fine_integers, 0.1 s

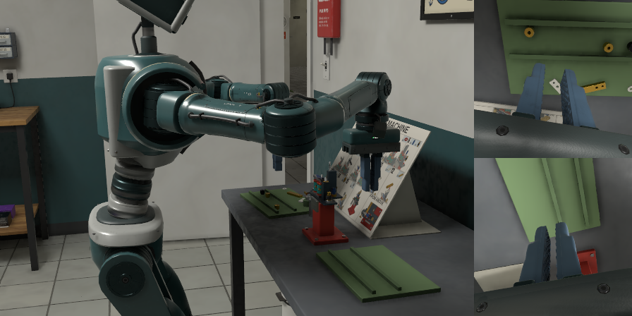R 469 -285 1040, 0 -2 -100, -100 -2 1, 8. L 385 190 980, 1 0 -100, 6 100 0, 18. Base. Camera -25 -1442 1379, 17 96 -22, 98 -18 -3
46858,-28502,104012,22335,-21888,111,803,38503,18974,98028,906,31332,-7,1839,0,0,0

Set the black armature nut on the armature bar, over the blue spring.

46855,-28504,104015,22331,-21885,122,902,37716,24338,95657,1647,31349,-19,1839,-2,1,0
